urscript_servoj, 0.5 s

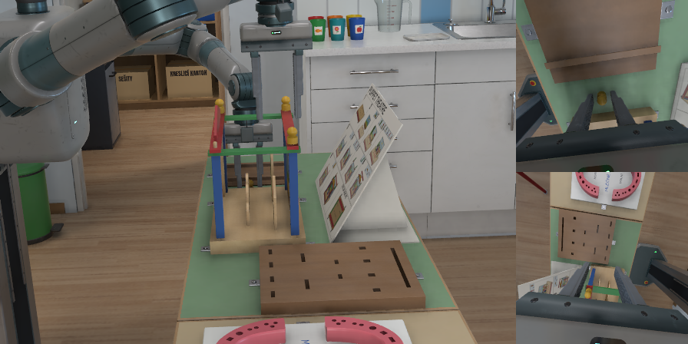R joints 120 43 -103 108 -68 90 -27, 550 -223 308, 0 0 -100, -100 0 0, 60. L joints 80 58 -101 121 78 -69 -25, 486 267 -8, 0 -13 -99, 100 0 0, 40. Torso joints 660. Base. Camera 501 -1658 660, 0 95 -31, 100 -2 -4
servoj([2.0914, 0.7531, -1.8002, 1.8914, -1.1800, 1.5785, -0.4710]) # right
rq_move(136) # right
servoj([1.3910, 1.0092, -1.7668, 2.1180, 1.3529, -1.2016, -0.4359]) # left
rq_move(174) # left
set_torso([0.660])
set_base([0.000, 0.000, 0.0000])

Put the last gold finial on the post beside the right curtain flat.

servoj([1.3910, 1.0104, -1.7668, 2.1187, 1.3541, -1.2017, -0.4367]) # left
rq_move(254) # left
set_base([0.000, 0.000, 0.0003])
